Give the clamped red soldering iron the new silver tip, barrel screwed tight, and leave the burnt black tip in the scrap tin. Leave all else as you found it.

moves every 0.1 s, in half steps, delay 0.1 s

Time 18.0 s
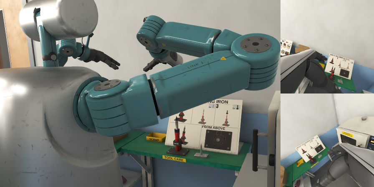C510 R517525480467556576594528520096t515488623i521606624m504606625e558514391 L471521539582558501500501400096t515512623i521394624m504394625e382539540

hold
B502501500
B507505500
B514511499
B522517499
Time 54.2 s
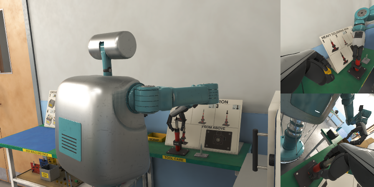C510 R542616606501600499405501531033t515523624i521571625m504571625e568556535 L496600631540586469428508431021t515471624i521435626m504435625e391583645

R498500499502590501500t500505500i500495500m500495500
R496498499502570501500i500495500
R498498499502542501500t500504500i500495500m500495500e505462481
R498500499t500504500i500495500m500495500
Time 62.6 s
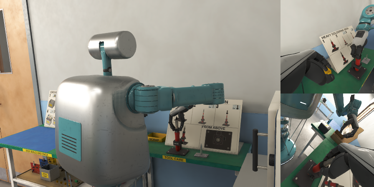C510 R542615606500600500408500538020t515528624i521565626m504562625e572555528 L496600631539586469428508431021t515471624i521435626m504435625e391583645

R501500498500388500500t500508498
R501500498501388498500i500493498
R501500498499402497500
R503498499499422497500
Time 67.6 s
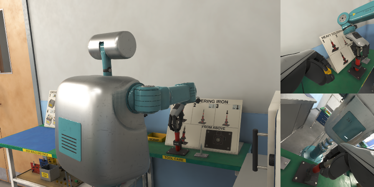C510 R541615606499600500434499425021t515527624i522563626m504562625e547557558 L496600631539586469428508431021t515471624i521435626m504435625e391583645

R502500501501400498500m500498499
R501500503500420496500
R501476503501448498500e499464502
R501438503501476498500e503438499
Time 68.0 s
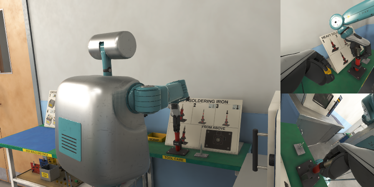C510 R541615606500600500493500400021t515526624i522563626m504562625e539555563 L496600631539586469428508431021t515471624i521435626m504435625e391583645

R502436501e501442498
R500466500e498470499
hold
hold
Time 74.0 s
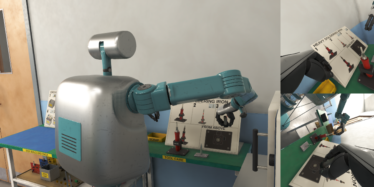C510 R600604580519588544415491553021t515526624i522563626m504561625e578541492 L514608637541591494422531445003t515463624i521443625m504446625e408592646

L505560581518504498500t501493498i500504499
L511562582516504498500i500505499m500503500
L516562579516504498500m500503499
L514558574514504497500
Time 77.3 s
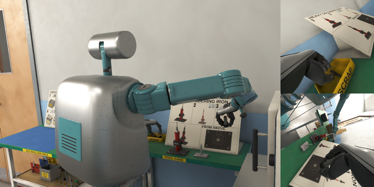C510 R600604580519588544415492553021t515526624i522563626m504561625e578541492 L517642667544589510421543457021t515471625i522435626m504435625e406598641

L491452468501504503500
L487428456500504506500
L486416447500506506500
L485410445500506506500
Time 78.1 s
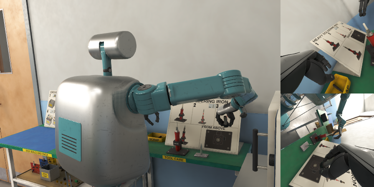C510 R600604580519588544415492553021t515526624i522563626m504561625e578541492 L512614649538592507415538463021t515471625i522435626m504435625e401587647

L520424428501508509500e567484520
L538438425500510511500
L556452423500510511500
L569470424500510511500
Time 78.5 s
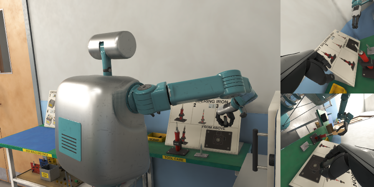C510 R600604580519588544415492553021t515526624i522563626m504561625e578541492 L516598634532595505411532469021t515471625i522435626m504435625e414584651

L579484426500510511500
L584492430499508508500
L586496433499508508500
L586500433501508509500
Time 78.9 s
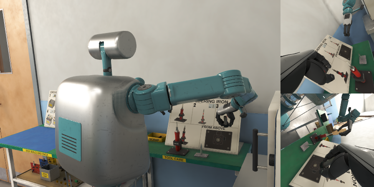C510 R600605580519588544415492553021t515526624i522563626m504561625e578541492 L532594618525597503406525475021t515471625i522435626m504435625e441584648

L586500433501508509500e597478454
L586500433501508509500e591474450
L585504432499510508500e585476443
L583518436499510508500e574484439
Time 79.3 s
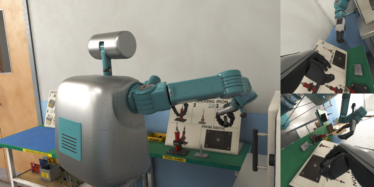C510 R600604580519588544415492553021t515526624i522563626m504561625e578541492 L550594604518598502404518481021t515471625i522435626m504435625e463580638

L579536441499510508500e563486439
L565560448501510509500e546482454
L550582461502508507500e531478471
L531596480500508506500e516482487
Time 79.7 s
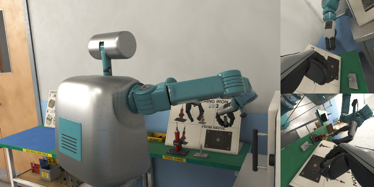C510 R600604580519588544415492553021t515526624i522563626m504561625e578541492 L566601591510599501401510488021t515471625i522435626m504435625e477575626

L516598493498506506500e506490496
L504584500499504504500e499504497
L501560503499502502500
L499534502
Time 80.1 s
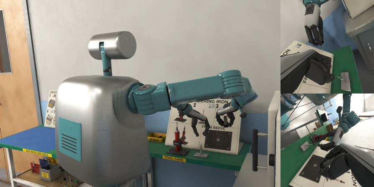C510 R600604580519588544415492553021t515526624i522563626m504561625e578541492 L570620588506600501400506492021t515471625i522435626m504435625e480573623

L500514500
hold
hold
hold
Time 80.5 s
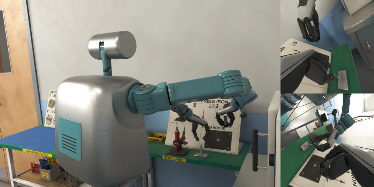C510 R600604580519588544415492553021t515526624i522563626m504561625e578541492 L570625588505600501400505493021t515471625i522435626m504435625e480575622

L496518499
L494538498500502500500
L494548498
L496548499
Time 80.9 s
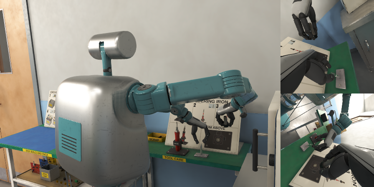C510 R600604580519588544415492553021t515526624i522563626m504561625e578541492 L570630588505600501400505494021t515471625i522435626m504435625e479577622

L500542500
L500536500t500496500i500504500m500502500
L500528500t500494500i500506500m500505500
L500522500t500494500i500507500
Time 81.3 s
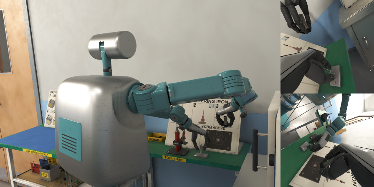C510 R600604580519588544415492553021t515526624i522563626m504561625e578541492 L570638588505600501400505494018t515470625i522437626m504436625e478582620

Lt500495500i500507499m500505500
L500504500t500495500i500507499m500505500
Lt500495500i500506500m500505500
Lt500495500i499500500m500505500
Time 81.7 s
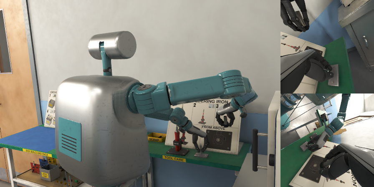C510 R600604580519588544415492553021t515526624i522563626m504561625e578541492 L570640588505600501400505494004t515463625i522445625m504443625e478583619

Lt500498499i499501499m501500500
Lt500494498i499504498m501501499
Lt501492497i500506498m500502498
hold
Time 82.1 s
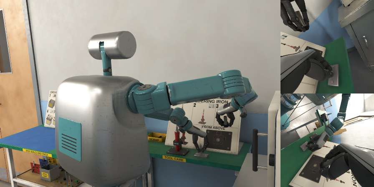C510 R600604580519588544415492553021t515526624i522563626m504561625e578541492 L570640588505600501400505494002t515462625i521446625m504443626e478583619

L499496502
L499480502t500494498m501503499
L499460502m501504499e503476514
L495434502e504464523
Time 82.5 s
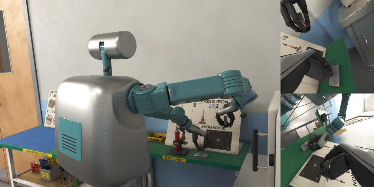C510 R600604580519588544415492553021t515526624i522563626m504561625e578541492 L569638588505600501400505494001t516461624i522448625m504443626e478583619

L492414503e502458527
L491400505t500494498m500505498e503440531
L491394505t500493498e505424530
L490392505e503428525
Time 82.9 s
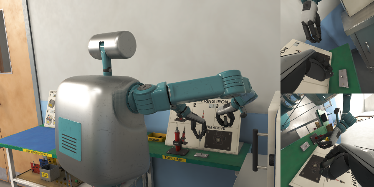C510 R600604580519588544415492553021t515526624i522563626m504561625e578541492 L568619589506600501400506494000t516461624i521448625m504443626e479573625

L486392508499498502500e501438520
L477396515499492502500e493444523
R497498501 L464406525500484500500e485450528
R482492508 L448430533500474500500e473464537
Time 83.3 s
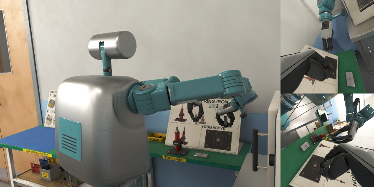C510 R600605580519588544415491553021t515526624i522563626m504561625e578541492 L564597591505600501401505490000t516461624i521448625m504443626e478559630

R466486517 L435458541500466500500e465478540
R456482524 L429482545499462502500e463490539
R450480528 L431498544499462502500e465498534
R449480527 L440518539499466502500e467508528
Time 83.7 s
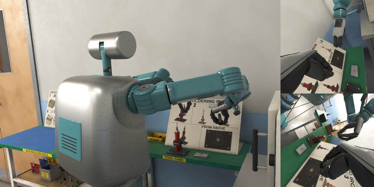C510 R593602583519588544415492553021t515526624i522563626m504561625e578539491 L550589600505600502406505466000t516461624i521448625m504443626e471554638

R449478525 L452530530500474500500
R457482522 L469536518502484501500
R467488517 L488536508
R481494510 L499524502499498502500
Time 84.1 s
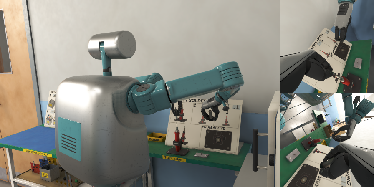C510 R583598588519588544415492553021t515526624i522563626m504561625e577534492 L541595605505600503413506451000t516461624i521448625m504443626e465556643

R492496503t503508498 L500510500
L500504500t499494498i499502500m500505497
hold
R500500500
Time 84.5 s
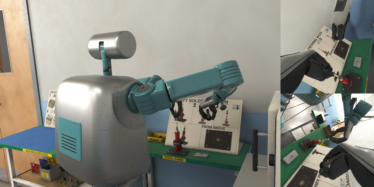C510 R581597589519588544415492553021t517526624i522563626m504561625e577533493 L541597605504600502413505451000t516461624i521448625m504443625e465558643

hold
Rt500508499
L498506499
L498512499
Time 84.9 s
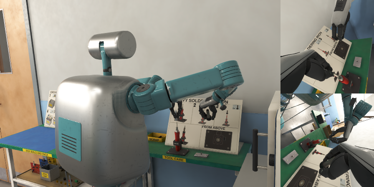C510 R581597589519588544415492553021t517526624i522563626m504561625e577533493 L541597605504600502413505451000t515461624i521448625m503444625e465558643

L498514499
L500514500
L500520500
L500528500
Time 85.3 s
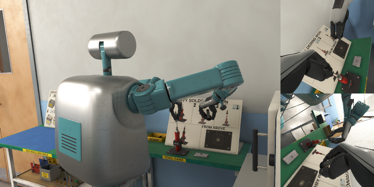C510 R581597589519588544415492553021t516526625i522563626m504561625e577533493 L541600605505600502413505451000t515461624i521449625m503444625e465560643

L500532500
L500526500t497494498
L500520500
L499516502
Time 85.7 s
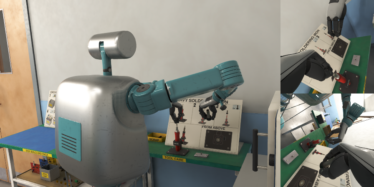C510 R581597589519588544415492553021t516526625i522563626m504561625e577533493 L541604605505600502413505451000t516459624i521450625m503443625e465563643

hold
Rt500509498
hold
hold
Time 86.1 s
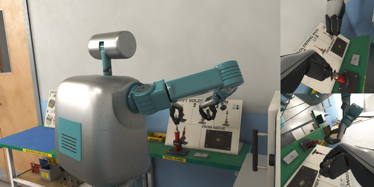C510 R581597589519588544415492553021t516526625i522563626m504561625e577533493 L541606605505600502413505451000t516459624i521450625m503443625e465564643

L499502502
L500502500
L501506498
L500512500
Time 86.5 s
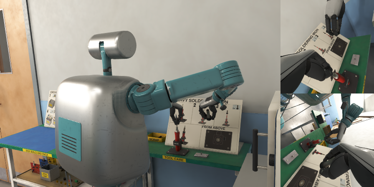C510 R581597589519588544415492553021t515526625i522563626m504561625e577533493 L542606605504600502413505451000t516459624i521450625m503443625e465564643

L498516499t498498499i500499500m501504499
L498514499
L500512500m501505498
L500512500
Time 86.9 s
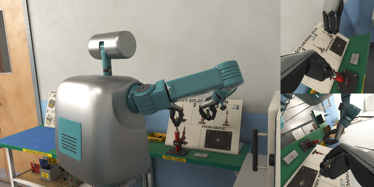C510 R581597589519588544415492553021t515526625i522563626m504561625e577533493 L541609604504600502413505451000t515460624i521449625m504442626e465565642

L500510500
Lt498496499
Lt498495499i500501500m501505498
L498506499t498494498i500501499m501506497
Lm500505498
hold
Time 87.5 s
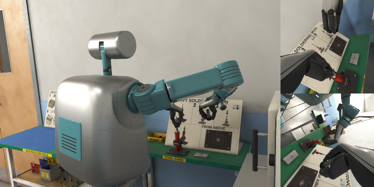C510 R581597589519588544415492553021t515526625i522563626m504561625e577533493 L542610604505600502413505451000t515460624i521450624m504443625e464566642

Lt498496499m500504499
Lt499499500m501501500
L500504500500498500500t500501500i500499500m501500500
Lt500501500m500499500
Lt500502499i500498500m500498499
Lt500502499i500497500m500498499
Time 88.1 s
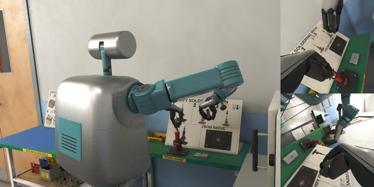C510 R581597589519588544415492553021t515526625i522563626m504561625e577533493 L542610604505600503414505450002t515462624i521448624m504441626e465566642

R497498501498500499500 L500496500t500507500i500491501m500494500e501490503
R489492506493494502500 L500474500t500511501i500483501m500488500
R476484512487486501500 L500448500t500510501i500487501m500492500
R465474518480478503500 L499422502m500497500
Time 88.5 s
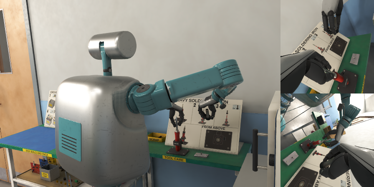C510 R579596590517589542414493550021t515526625i522563626m504561625e576532494 L542607604505600503414505450021t515470624i521436625m504432625e465564642

R457470522475474503500 L494410504m500502500
R454468523473472504500 L474416516495498496500e479458522
R454468525473472504500 L452434530488494491500e445474541
R446470528474472505500 L429464545484492487500
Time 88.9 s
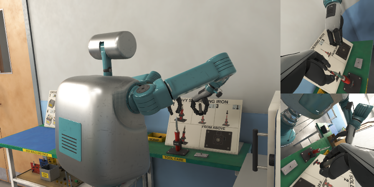C510 R570590593508596527406499534021t515526625i522563626m504561625e574526507 L538590606507600500414506449026t515474624i521432625m504432625e464556644

R436474533475472503500 L414490554480492486500
R423484538475474503500 L409510557479490483500
R410490544475474503500 L412518556479488483500
R409500541480474503500 L412526554479488483500e349528522
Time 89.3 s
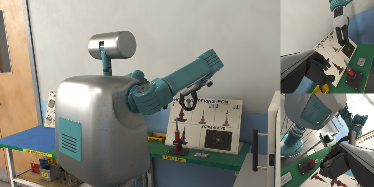C510 R555585600502599510401500514021t515526625i522563626m504561625e568523525 L521588617519597487419508442026t515474625i521432625m504432625e441560655

R421508538484474502500e462524575 L415534553479490483500e338520507
R451518521491474501500e474532554 L417540551479490483500e335512489
R482526508497476501500 L423542549478488485500e347496474
R497524501500478500500 L438534538483490489500e378488471
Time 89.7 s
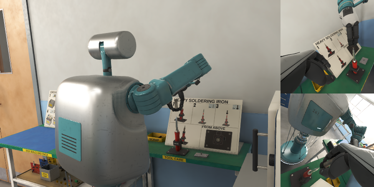C510 R541588606500600500400500495021t515526625i522563626m504561625e559527541 L503595627533591474425509435026t515474625i521432625m504432625e407565657

R502520501500482500500 L457524526488494491500
R502512501500490500500 L479514515
R502506501500496500500 L493506508497498497500
hold
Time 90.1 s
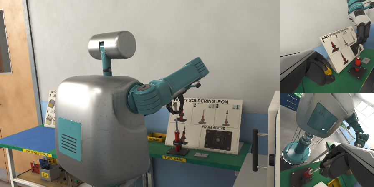C510 R541591606500600500401500484021t515526625i522563626m504561625e558531545 L495599632539587469428508431026t515474625i521432625m504432625e389562651

R500500500 L500500500500500500500
L500500500
hold
R501502498
R501516498500494500500
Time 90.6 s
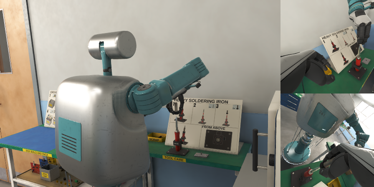C510 R541591606500600500401500484021t515526625i522563626m504561625e558531545 L495599632540586469428508431026t515474625i521432625m504432625e388562651

R501530498500488500500
R498536499500484500500
R500532500500482500500
R500532500500478500500
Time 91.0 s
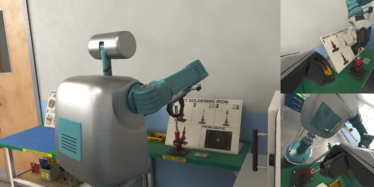C510 R541596606500600500403500477021t515526625i522563626m504561625e557535547 L495599632540586469428508431026t515474625i521432625m504432625e388562651

R500532500500474500500
R500536500498470499500
R500536500499470497500
R498538499501468498500
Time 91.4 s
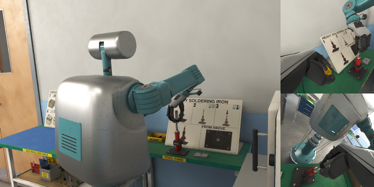C510 R541603606500600500409500459021t515526625i522563626m504561625e553540552 L495599632540586469428508431026t515474625i521432625m504432625e388562651

R498538499500468500500e479538522
R500534500500474500500e483538517
R500528500500482500500e489532513
R500522500500488500500
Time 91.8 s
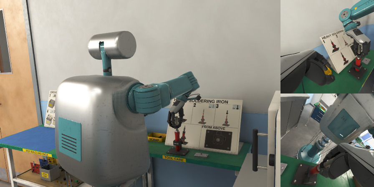C510 R541611606500600500420500440021t515526625i522563626m504561625e549548557 L495599632540586469428508431026t515474625i521432625m504432625e388562651

R500520500500490500500
R500512500
hold
hold
